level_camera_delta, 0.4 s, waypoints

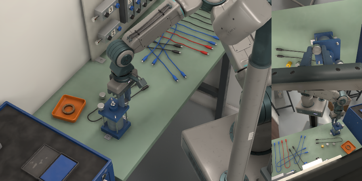R -96 1190 1041, 0 100 -1, -59 0 -80, 23. Base. Camera 1336, -4 74 67, 100 5 0

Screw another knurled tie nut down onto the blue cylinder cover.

R501500500500616499477 B500500500
